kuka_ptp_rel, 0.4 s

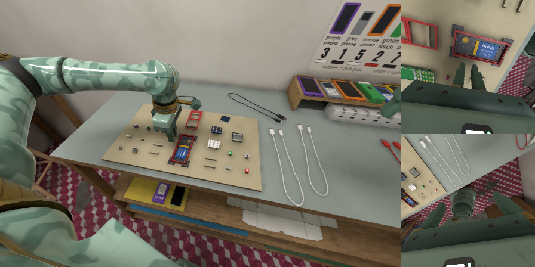R joints 143 38 -105 96 -98 121 -165, 471 -190 296, 0 0 -100, 0 -100 0, 110. L joints 104 64 -98 121 120 -101 13, 436 287 50, 0 -1 -100, -96 -27 0, 15. Torso joints 255. Base. Head 28 47. Camera 172 38 439, 60 32 -73, 47 -88 0

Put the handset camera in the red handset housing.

L: PTP_REL {A1 -0.83, A2 16.98, A3 1.11, A4 6.83, A5 -0.21, A6 -1.76, A7 -9.25}
L: GRIP(14.8)
